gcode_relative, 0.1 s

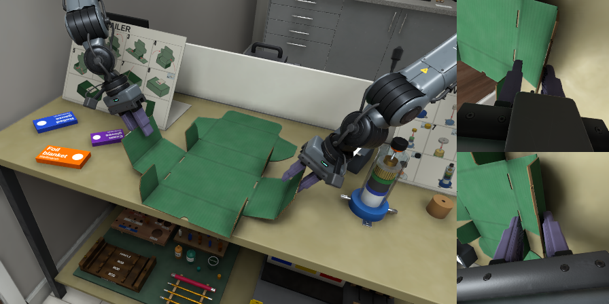R 374 -306 93, 8 49 -87, -14 -86 -49, 30. L 443 111 93, -8 -49 -87, 14 86 -50, 30. Base. Camera 1032 44 599, -78 -13 -61, -23 97 8

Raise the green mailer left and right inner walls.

T1 G91 G1 X0.0 Y0.0 Z0.0 A0.0 B0.0 C0.0 S29.9
T2 G91 G1 X0.0 Y0.0 Z0.0 A0.0 B0.0 C0.0 S29.9
